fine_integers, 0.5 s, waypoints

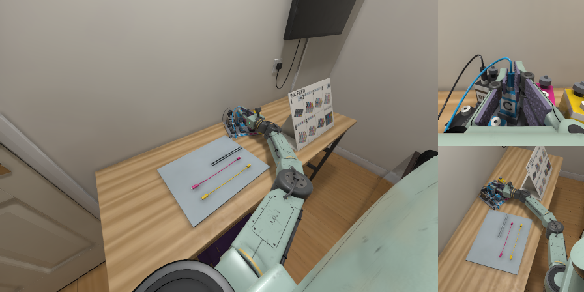R 835 -580 108, 100 0 2, 0 -100 2, 11. Base. Head -32 41. Camera 227 -44 532, 64 -39 -66, -52 -85 0
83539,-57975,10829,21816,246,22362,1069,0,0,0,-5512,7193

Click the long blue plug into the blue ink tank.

83539,-57975,11029,22050,172,22169,696,3,-23,0,-5477,7197
